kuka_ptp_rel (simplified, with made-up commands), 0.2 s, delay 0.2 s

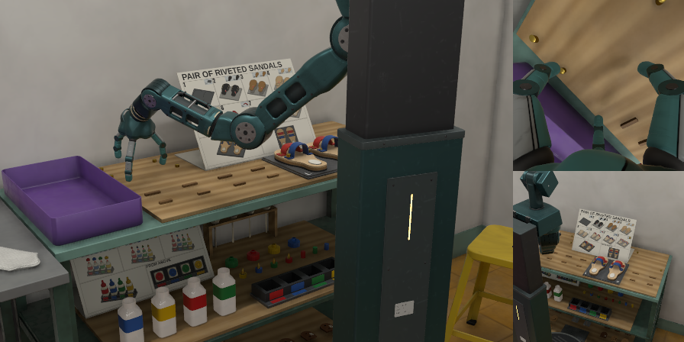R joints -51 41 71 -19 -64 -164, 510 441 65, 22 4 -97, -81 -55 -21, 129, tips 0 -72 153, 63 36 153, -64 37 153. Torso joints 585. Base. Camera -1265 717 636, 89 -32 -32, -34 -94 -1

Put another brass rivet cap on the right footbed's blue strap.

PTP_REL {A1 3.35, A2 -0.67, A3 -1.56, A4 -3.65, A5 6.51, A6 4.66}
GRIP(101.7)
SET_thumb({thumb_x 0.0, thumb_y 4.0, thumb_z 0.1})
SET_index({index_x -6.2, index_y -3.6, index_z 0.0})
SET_middle({middle_x 5.3, middle_y -3.0, middle_z 0.0})
